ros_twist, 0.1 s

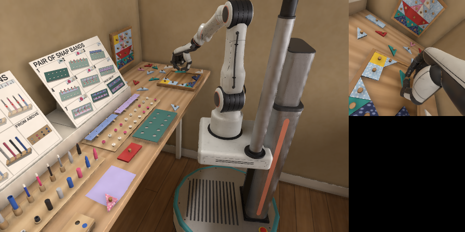R 328 -438 62, 5 -3 -100, 90 -43 5, 0, tips 24 51 154, 26 80 157, 9 62 99, -14 58 88, -31 57 80. Base. Camera 192 991 640, 10 -84 -54, -99 -12 0

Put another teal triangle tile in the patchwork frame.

twist: {linear: {x: -0.170, y: -0.096, z: -0.001}, angular: {x: 0.00, y: -0.02, z: 1.10}}
gripper: {position: 0.000}
thumb: {thumb_x: 0.000, thumb_y: 0.000, thumb_z: 0.000}
index: {index_x: 0.000, index_y: 0.000, index_z: 0.000}
middle: {middle_x: 0.000, middle_y: 0.000, middle_z: 0.000}
ring: {ring_x: 0.000, ring_y: 0.000, ring_z: 0.000}
little: {little_x: 0.000, little_y: 0.000, little_z: 0.000}
cmd_vel: {linear: {x: 0.000, y: 0.000}, angular: {z: 0.00}}
